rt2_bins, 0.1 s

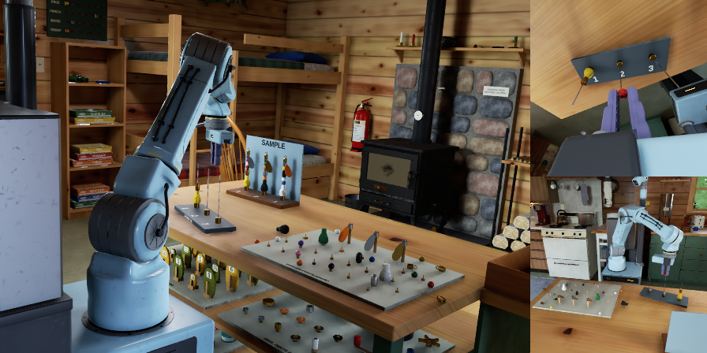R 518 349 173, -1 -1 -100, -27 -96 1, 12. Base. Camera -427 -871 432, 67 72 -19, 74 -67 6

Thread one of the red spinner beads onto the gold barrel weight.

0 129 145 130 128 128 128 222 128 128 128
